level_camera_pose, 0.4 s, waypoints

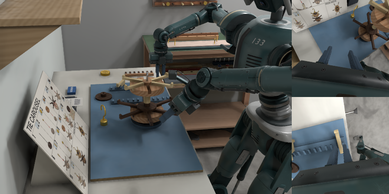R 77 681 1620, 0 100 0, 99 0 15, 17. L 77 561 1002, -52 78 35, 56 1 83, 52. Base. Camera 756, 0 44 90, 100 -1 0
R519670655500600500599500515017 L519640501448578535556501583052 B500500500

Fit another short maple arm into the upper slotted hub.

R519676655500600500599500514017
